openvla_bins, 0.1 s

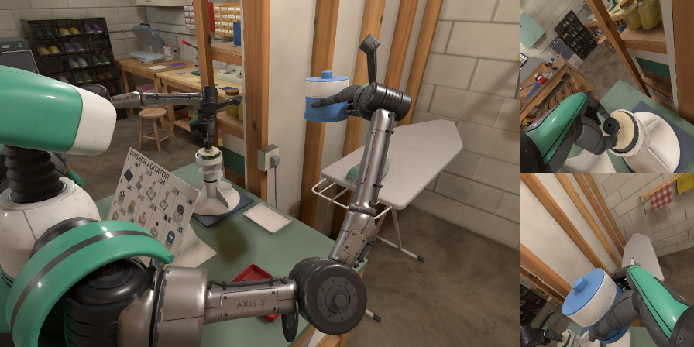R 174 -177 736, -60 -4 80, 76 -31 57, 91, tips 15 -11 123, 20 95 126, 3 95 126, -13 93 122, -28 94 107. L -194 -113 1133, 0 86 51, 50 44 -75, 18, tips 14 -24 124, 15 -70 126, 6 -43 74, -10 -41 66, -21 -39 59. Base. Camera 738, 0 -87 -50

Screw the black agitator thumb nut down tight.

128 128 128 128 128 128 202 128 128 128 128 128 128 128 128 128 128 128 128 128 128 128 127 128 128 128 164 148 38 129 125 128 128 128 128 128 128 128 128 128 127 128 128 128 128 128 128
